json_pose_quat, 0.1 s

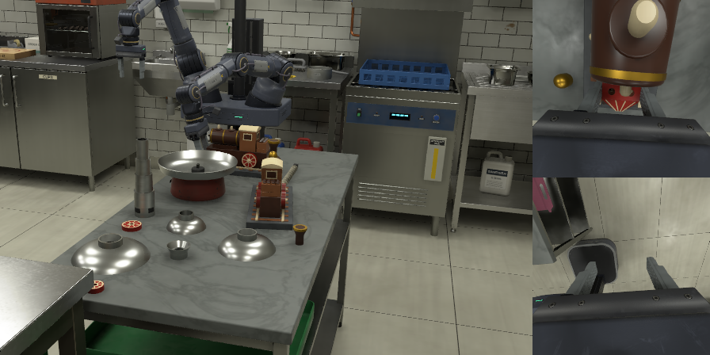R 422 -321 1053, 0 0 -100, 0 -100 0, 78. L 674 79 829, -1 26 -96, 100 1 0, 54. Base. Camera 2667 800 1441, -92 -23 -31, -25 97 3
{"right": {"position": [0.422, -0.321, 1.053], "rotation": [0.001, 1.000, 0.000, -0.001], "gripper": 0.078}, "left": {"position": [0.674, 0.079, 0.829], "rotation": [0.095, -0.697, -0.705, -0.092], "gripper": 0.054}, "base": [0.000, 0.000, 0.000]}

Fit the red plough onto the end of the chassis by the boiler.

{"left": {"position": [0.674, 0.079, 0.830], "rotation": [0.096, -0.697, -0.705, -0.092], "gripper": 0.067}}
